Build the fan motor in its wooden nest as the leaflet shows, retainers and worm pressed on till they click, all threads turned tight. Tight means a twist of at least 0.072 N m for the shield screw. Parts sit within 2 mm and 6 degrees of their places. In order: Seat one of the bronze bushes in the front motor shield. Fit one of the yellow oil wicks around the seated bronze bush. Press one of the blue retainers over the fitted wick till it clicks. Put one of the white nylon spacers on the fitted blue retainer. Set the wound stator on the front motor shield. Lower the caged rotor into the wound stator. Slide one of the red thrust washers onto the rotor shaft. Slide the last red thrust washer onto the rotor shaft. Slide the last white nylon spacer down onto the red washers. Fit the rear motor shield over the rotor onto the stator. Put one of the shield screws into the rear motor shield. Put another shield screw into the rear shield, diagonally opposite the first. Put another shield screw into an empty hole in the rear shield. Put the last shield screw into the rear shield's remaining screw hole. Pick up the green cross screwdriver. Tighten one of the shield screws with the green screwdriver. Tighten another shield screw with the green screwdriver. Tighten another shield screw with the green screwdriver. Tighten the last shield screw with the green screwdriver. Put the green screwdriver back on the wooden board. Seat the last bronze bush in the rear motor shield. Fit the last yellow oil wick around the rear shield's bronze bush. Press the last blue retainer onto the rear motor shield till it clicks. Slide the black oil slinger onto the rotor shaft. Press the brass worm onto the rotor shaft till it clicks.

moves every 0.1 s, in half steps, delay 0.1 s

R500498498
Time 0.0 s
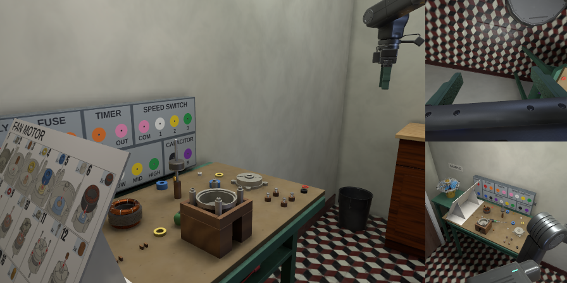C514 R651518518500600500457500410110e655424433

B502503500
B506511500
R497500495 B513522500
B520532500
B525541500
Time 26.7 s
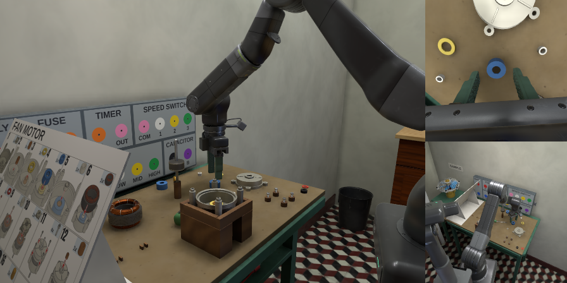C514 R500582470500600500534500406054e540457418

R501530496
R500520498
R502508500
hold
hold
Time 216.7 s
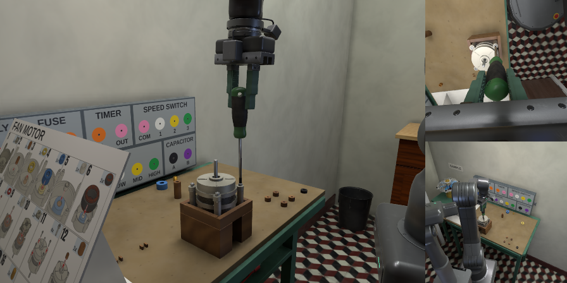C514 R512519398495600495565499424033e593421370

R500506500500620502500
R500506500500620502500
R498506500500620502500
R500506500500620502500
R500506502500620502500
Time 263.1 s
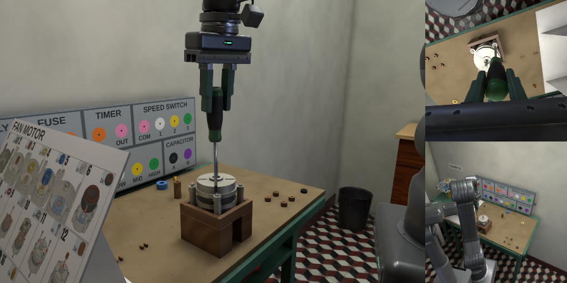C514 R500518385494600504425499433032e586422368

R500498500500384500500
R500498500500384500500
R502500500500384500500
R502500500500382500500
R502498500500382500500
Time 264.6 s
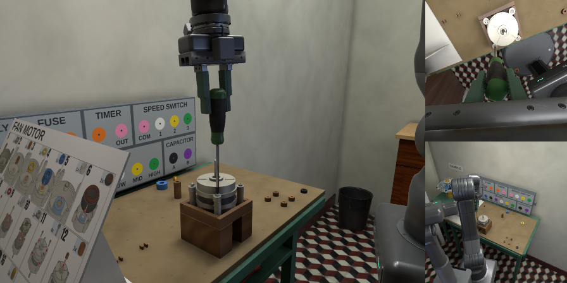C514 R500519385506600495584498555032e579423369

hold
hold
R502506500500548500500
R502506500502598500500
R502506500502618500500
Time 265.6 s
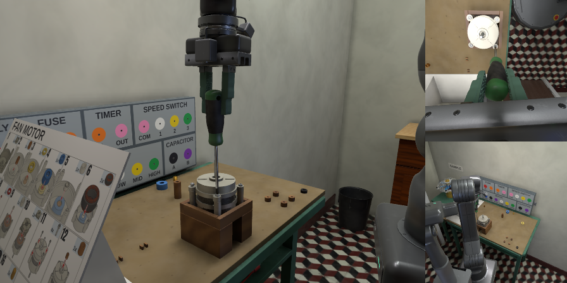C514 R500519385497600494575499434032e583422369

R500506500500620502500
R500506500500620502500
R500506502500622502500
R500506502500622502500
R500506502500620502500
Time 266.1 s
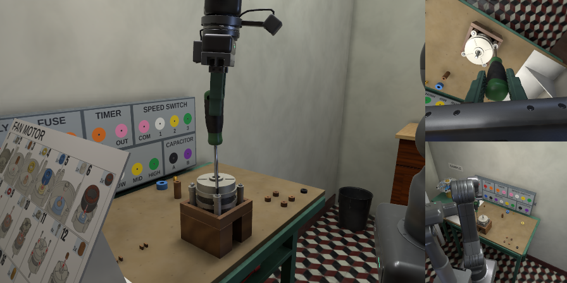C514 R500519385494600501475499403032e586422368

R500506500500620502500
R500506500500620502500
R500506502500620502500
R500506502500620502500
R500506500502620502500
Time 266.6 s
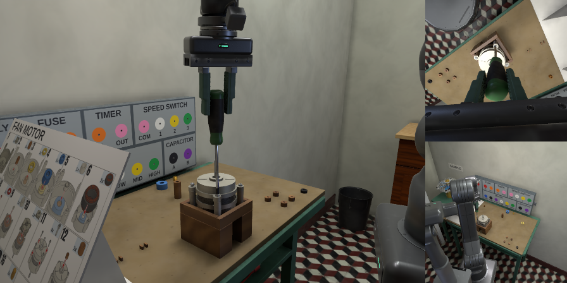C514 R500519385498600506403500476032e584422368

R500506500502620502500
R500506500502620502500
R500506502502622502500
R502506502502612502500
R502498502502566502500
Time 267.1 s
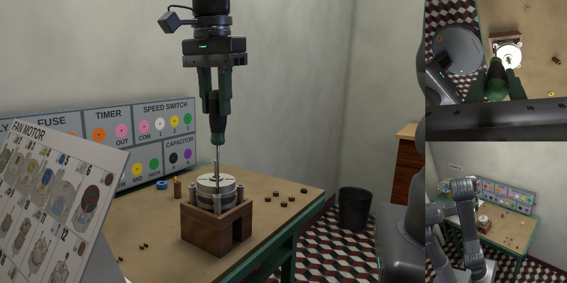C514 R500519385505600505434500575032e580423368

R500490502502512502500
R500490502502452502500
R502494500502408502500
R502498500500388500500
R502498500500384500500
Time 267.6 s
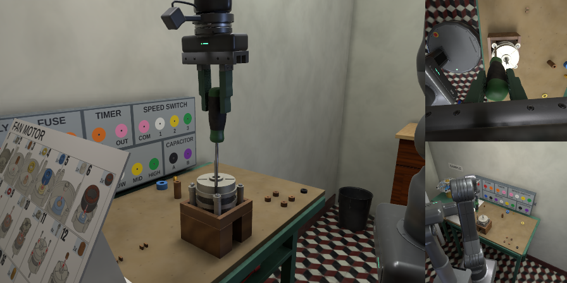C514 R500518385502600507416498554032e582423368

R502498500500384500500
R502498500500384500500
R500498500500384498500
R500500500500384498500
R502500500498382500500
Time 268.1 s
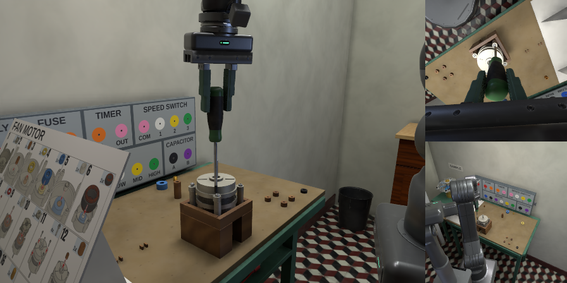C514 R500518385495600506413499451032e585422368

R502498500498382500500
R502498500500384500500
R500498500502384500500
R502498500500384500500
R502500500500384498500
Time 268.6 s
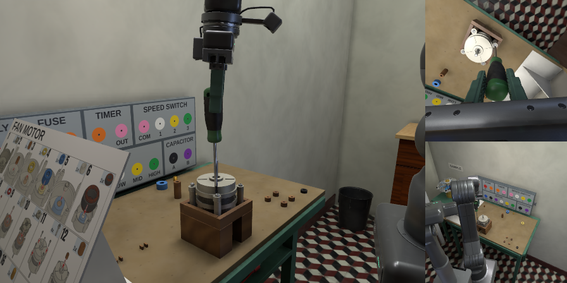C514 R500518385493600498502499400032e587422368

R502500500500382500500
R500498500500382500500
R502498500500384500500
R502500498500384500500
R502500500500384500500
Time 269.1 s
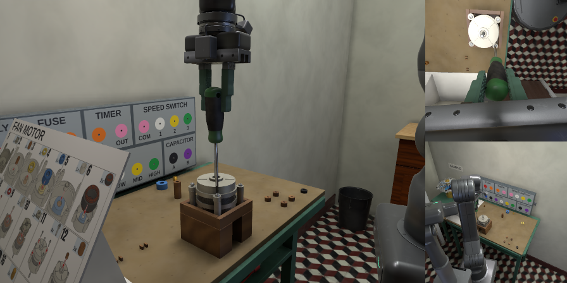C514 R500518385498600493589498454032e584422369

R502498500500382500500
R502498500500382500500
R502500500500392500500
R502508500500432500500
R502514500500474500500
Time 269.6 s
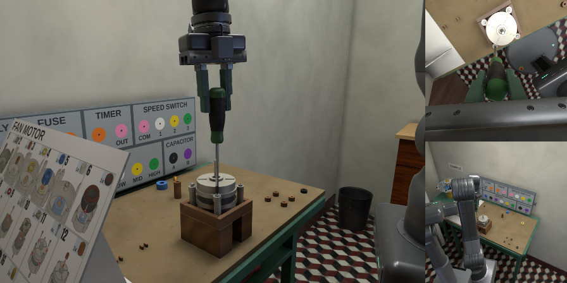C514 R500518385505600495586498551032e580423369

R502510500
hold
hold
R502506500500546500500
R502506500500590500500
R502506500500610500500
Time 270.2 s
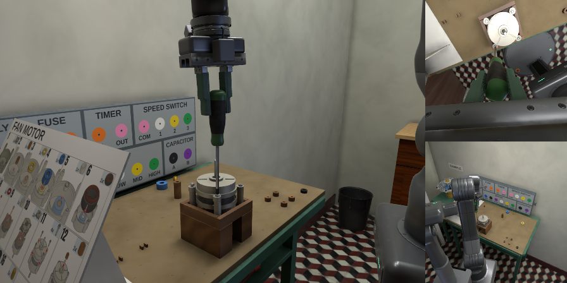C514 R500519385505600495589498545032e579423369

R502506500500612500500
R502506500500612500500
R502506500500608500500
R500506500500582500500
R500506500500556500500
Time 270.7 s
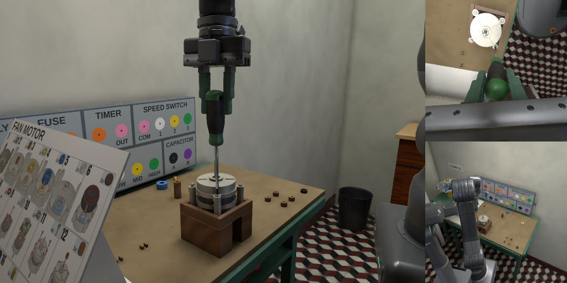C514 R500519385498600494587499452032e583422369

R500506500500544500500
R500506500500540500500
R500506500500540502500
R500500500500500500500
hold
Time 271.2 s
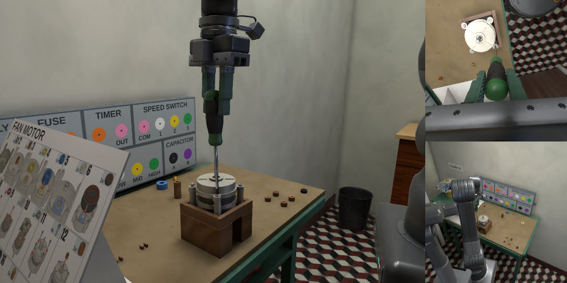C514 R500519385496600495562499422032e584422369

hold
hold
hold
R502500500500506500500
R502502500500534500500
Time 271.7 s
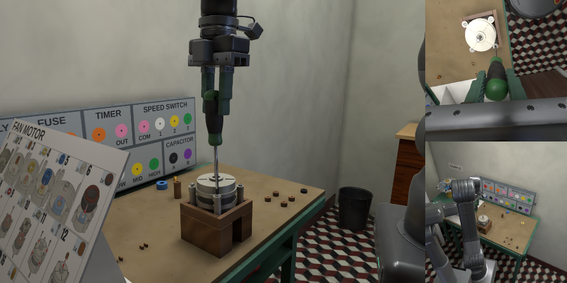C514 R500519385496600495566499425032e584422369

R504504501500558500500
R504504499500546500500
hold
R502504500
hold
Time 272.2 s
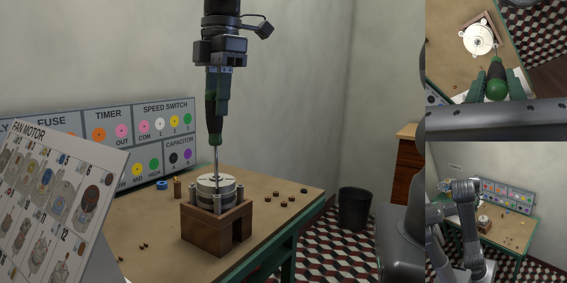C514 R500520385494600496543499410031e585422369

R502504500500512498500
R502504500500552500500
R504504503500596500500
R504504503500618500490
R502504500498622500500
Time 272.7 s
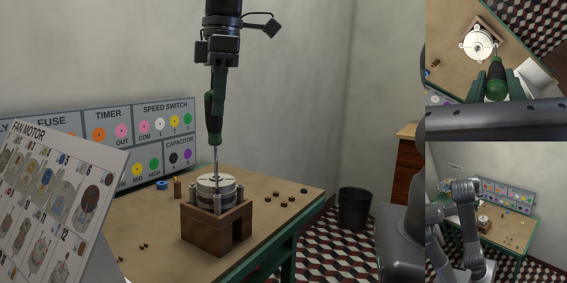C514 R500520385492600500499499400030e586422368

R502504500498622500490
R502504500498624500490
R502504498498624500490
R502504498498624500500
R502504498498626500500
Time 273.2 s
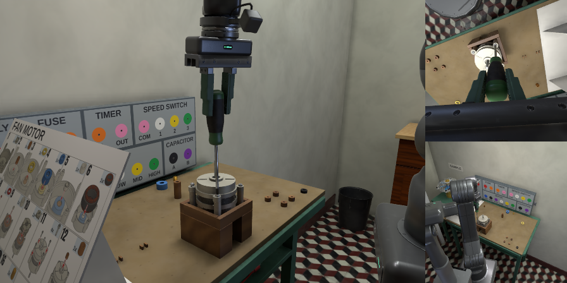C514 R500520385496600507411499454030e585422368

R502502500498620502500
R502502500498592502500
R500502500500564502500
R500502500500550502500
R502498500500486500500
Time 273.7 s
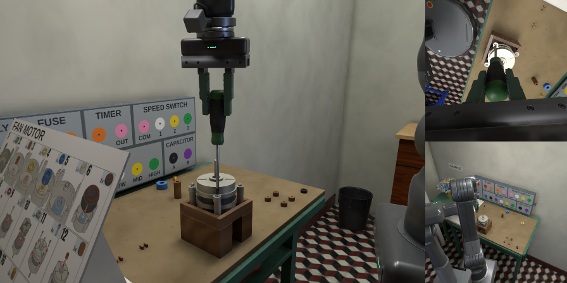C514 R500520385502600508405500530029e582423367

hold
hold
hold
hold
R500502500498532502500
R498504500498560502500
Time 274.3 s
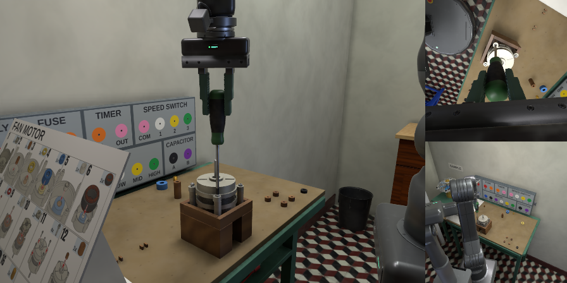C514 R500520385501600508403500523029e582422367

R498504500498546502500
hold
hold
R498504498
hold
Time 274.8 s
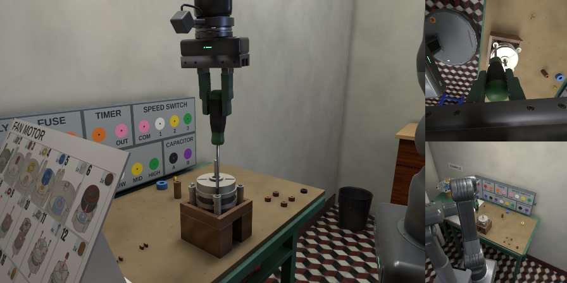C514 R500520386504600507411500545029e581423368

R496502497500496502500
R496496497500488502500
R496478497500490502500
R498462500498488502500
R500468502498460502500
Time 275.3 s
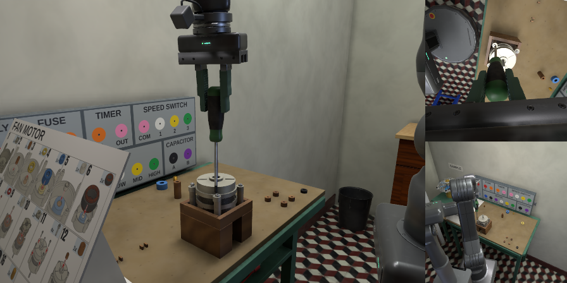C514 R499517385503600508408500539029e581423367

R499482504500426502500
R497492506500402500500
R495496507500388500500
R491498509500384500500
R491496509500382500500
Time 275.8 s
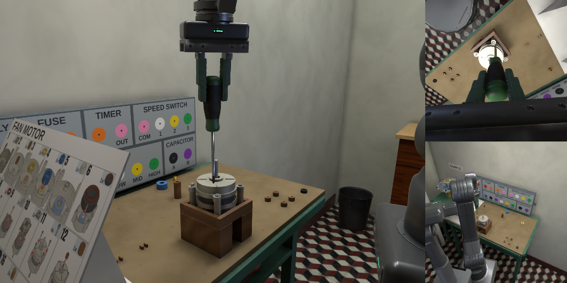C514 R498514386496600507407499462029e585422368

R489496511500382500500
R488498515500384502500
R486500514500384502500
R486498514500382500500
R486498514502382500500
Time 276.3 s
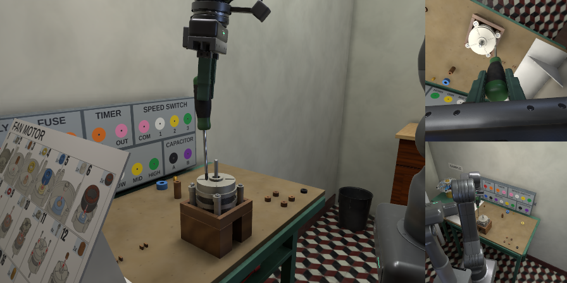C514 R495513389492600499490498401029e584422369

R488498517502382500500
R488500515500382500500
R486500516500382500500
R488500515500382502500
R488500515500382502500
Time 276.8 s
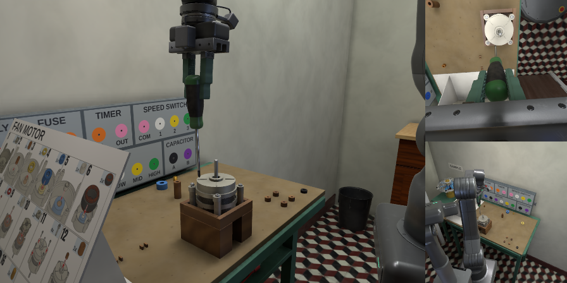C514 R490513394496600492583499445029e577424371

R490500513500382500500
R492500511500382500500
R495500509500382500500
R495500507500382502500
R497502506500384502500
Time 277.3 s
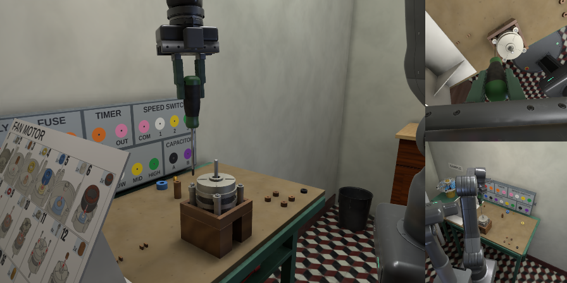C514 R488514397505600493588499548029e569426373

R499502504500392500500
R502500502500430500500
hold
hold
R502496500500500500500
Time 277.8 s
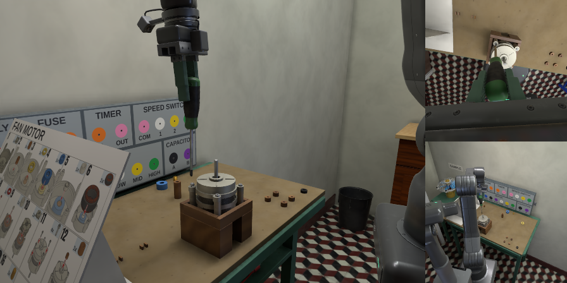C514 R487514397508600497542500591029e566427373

hold
R502500498
R504514499
R504526499
R502526500
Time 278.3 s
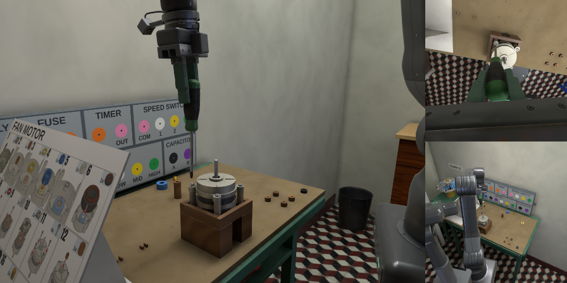C514 R487516397508600497542500591029e566427373

R502520500
hold
R502510498
hold
hold
R502500500
